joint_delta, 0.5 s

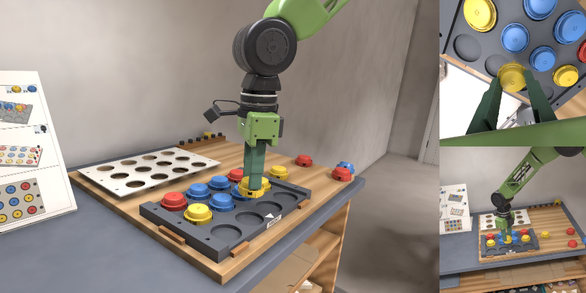R joints -17 62 74 0 44 4, 1000 279 86, 0 0 -100, 22 -97 0, 36. Torso joints 783. Base. Camera 1021 793 301, 8 -96 -28, -99 -10 5

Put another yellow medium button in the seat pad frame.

R482530481502487516491 B500500500
